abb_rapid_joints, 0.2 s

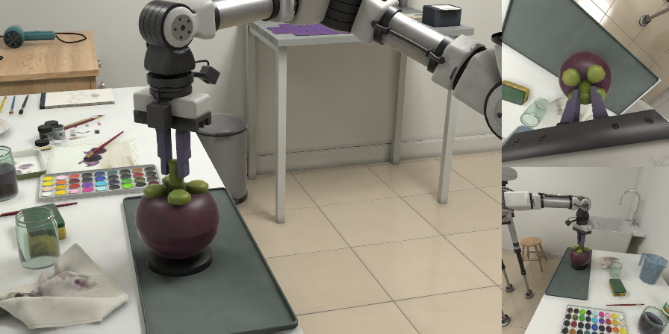R joints 43 113 -94 87 113 -88 161, 793 21 168, 0 0 -100, -88 47 0, 20. Torso joints 524. Camera 694 1032 568, -2 -93 -37, -100 2 -1
MoveAbsJ [42.9,112.7,-93.5,87.1,112.8,-87.9,161.3], vmax, fine, tool0;
g_MoveTo 19.5;
Set_torso [524.1];

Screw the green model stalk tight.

MoveAbsJ [42.9,112.7,-93.5,87.1,112.7,-87.9,161.5], vmax, fine, tool0;
g_MoveTo 29.5;
